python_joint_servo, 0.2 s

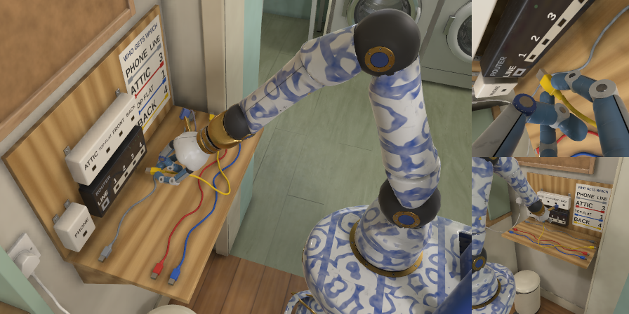R joints 2 16 -2 127 125 19 40, 598 28 106, 74 21 -64, -62 -18 -76, 20, tips 0 28 100, 13 3 143, -13 3 143. Torso joints 511. Base. Camera 223 568 827, 22 -65 -73, -95 -33 0
arm.servo_j([0.037, 0.283, -0.034, 2.210, 2.185, 0.328, 0.706])
arm.gripper.move(0.020)
arm.move_thumb(0.000, 0.028, 0.100)
arm.move_index(0.013, 0.003, 0.143)
arm.move_middle(-0.013, 0.003, 0.143)
torso.move(0.511)
base.move(0.000, 0.000, 0.000)

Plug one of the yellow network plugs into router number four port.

arm.servo_j([-0.058, 0.334, -0.185, 2.216, 2.500, 0.345, 0.506])
arm.gripper.move(0.005)
arm.move_index(-0.007, 0.001, 0.133)
arm.move_middle(0.007, 0.001, 0.133)
